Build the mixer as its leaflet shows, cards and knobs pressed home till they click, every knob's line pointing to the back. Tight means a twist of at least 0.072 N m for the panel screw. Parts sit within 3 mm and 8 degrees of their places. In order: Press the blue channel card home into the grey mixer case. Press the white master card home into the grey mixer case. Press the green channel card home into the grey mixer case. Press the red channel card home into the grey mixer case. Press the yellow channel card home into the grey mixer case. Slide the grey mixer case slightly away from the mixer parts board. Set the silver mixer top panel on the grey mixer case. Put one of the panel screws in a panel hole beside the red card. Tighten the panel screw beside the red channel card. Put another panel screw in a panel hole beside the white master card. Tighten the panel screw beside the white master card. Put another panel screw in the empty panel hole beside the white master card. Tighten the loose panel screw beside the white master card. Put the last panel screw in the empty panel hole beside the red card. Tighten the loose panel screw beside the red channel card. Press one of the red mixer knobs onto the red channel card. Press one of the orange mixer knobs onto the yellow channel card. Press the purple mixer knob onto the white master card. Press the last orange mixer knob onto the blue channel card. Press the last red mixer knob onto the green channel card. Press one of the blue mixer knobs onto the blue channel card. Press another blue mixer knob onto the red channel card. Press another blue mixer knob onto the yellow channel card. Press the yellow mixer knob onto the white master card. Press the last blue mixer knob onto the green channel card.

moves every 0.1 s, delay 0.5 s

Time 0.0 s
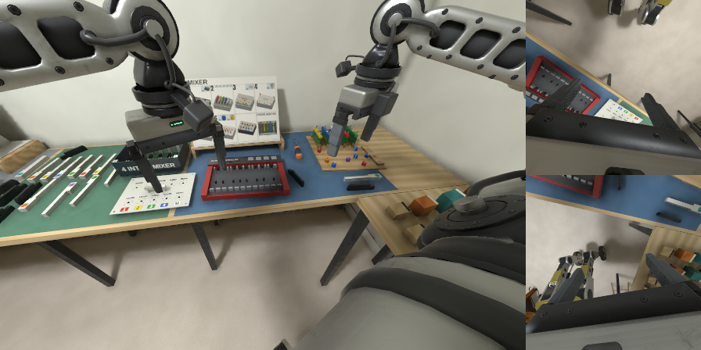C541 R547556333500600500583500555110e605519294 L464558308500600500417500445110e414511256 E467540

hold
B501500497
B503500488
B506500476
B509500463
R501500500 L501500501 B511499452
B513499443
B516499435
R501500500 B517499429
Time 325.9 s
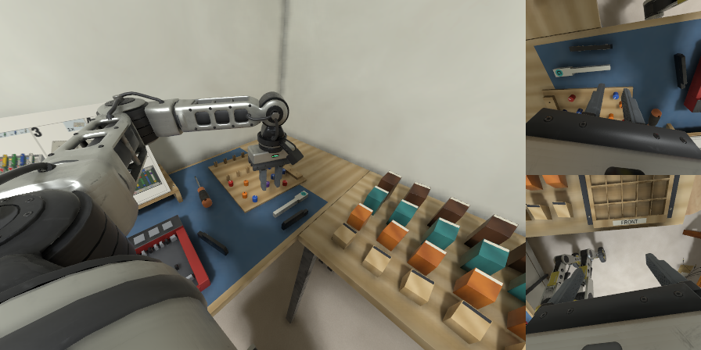C538 R616559207500600500577500436110e595522140 L503587343500600500408500460031e431535331 E540537

L514516533501472500500
L507526518501485500500
L502532508501494500500
L501534502
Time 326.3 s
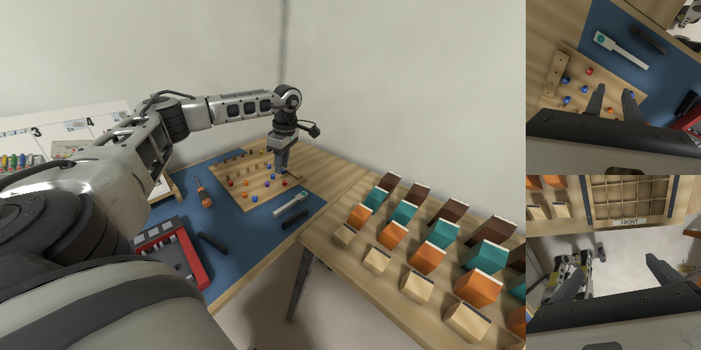C538 R616559207500600500577500436110e595522140 L513587366500600499451499413031e446536335 E540537

L501530500
L500524500
L500514500
hold
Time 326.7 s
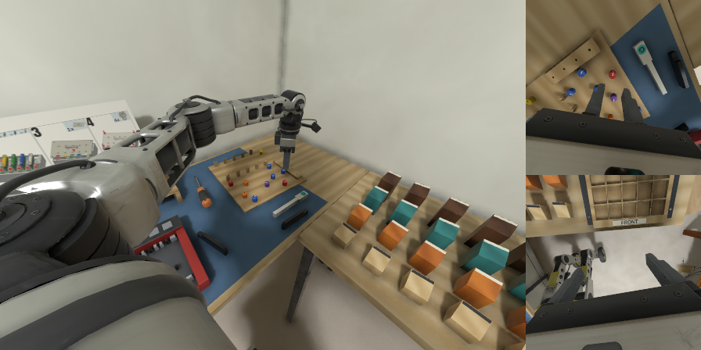C538 R616559207500600500577500436110e595522140 L518596378500600499484499401031e461540335 E540537

hold
hold
hold
hold
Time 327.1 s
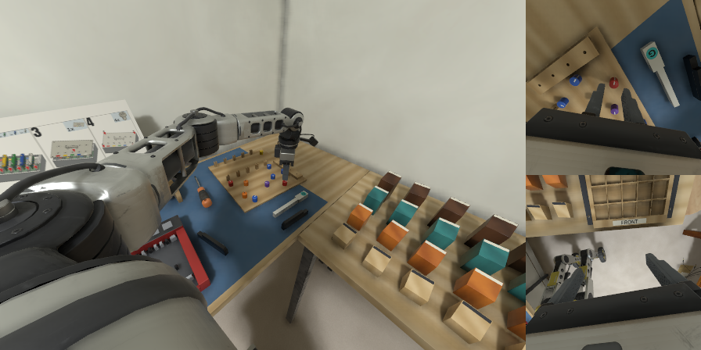C538 R616559207500600500577500436110e595522140 L518606378500600500484500401031e461544335 E540537

hold
L499499500
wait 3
L501509499500498500500
L501517499500496500500
L501520499500496500500
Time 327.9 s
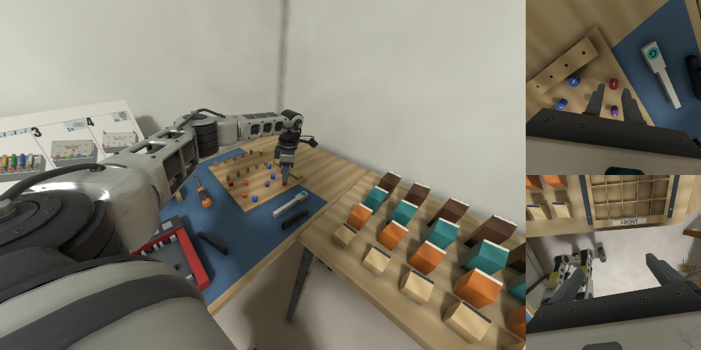C538 R616559207500600500577500436110e595522140 L518607378500600500484500401031e461544335 E540537

L500516500
L500509500
hold
hold
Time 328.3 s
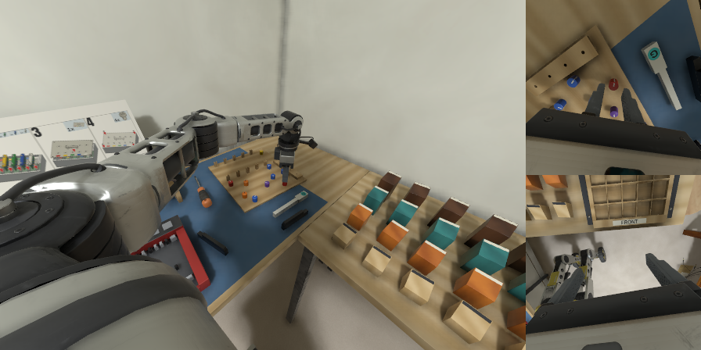C538 R616559207500600500577500436110e595522140 L519609378500600500486500401031e461545335 E540537

L500500500500500500469
hold
hold
hold
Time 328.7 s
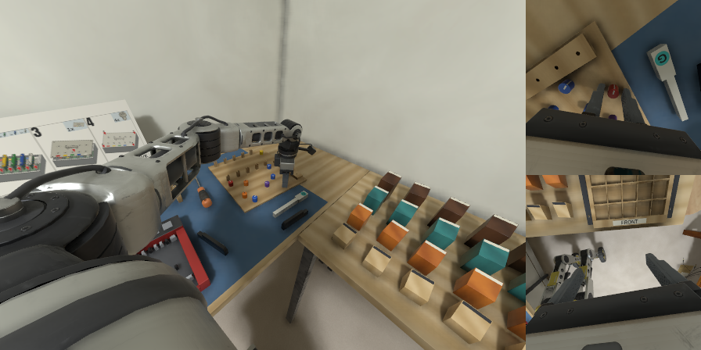C538 R616559207500600500577500436110e595522140 L519614378500600500489500401031e462548334 E540537

hold
hold
L500489500
L500476500500497500500
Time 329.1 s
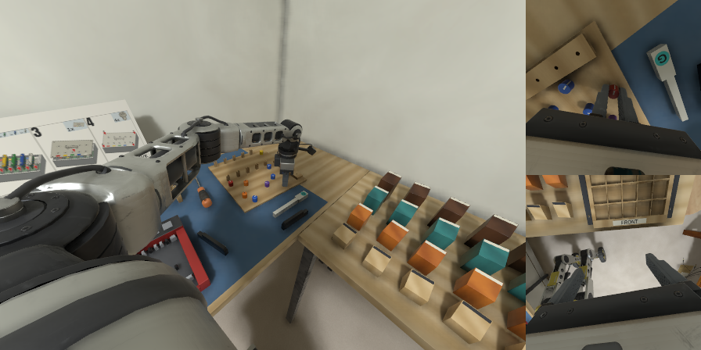C538 R616559207500600500577500436110e595522140 L519614378500600500489500401018e462548334 E540537

L500462500500485500500e495481502
L499453499500471500500e495475503
L494447496500460500500e488475502
L486448489500456500500
L471465477499460500500
L457485467499467500500
